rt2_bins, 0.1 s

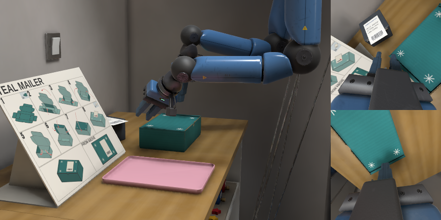R 448 -36 137, 17 -3 -98, 94 -29 17, 0. L 512 173 120, 66 -33 -68, -72 -54 -43, 26. Camera 84 1412 401, 27 -94 -20, -96 -28 0

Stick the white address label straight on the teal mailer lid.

0 136 116 131 131 134 123 255 138 128 128 159 111 105 115
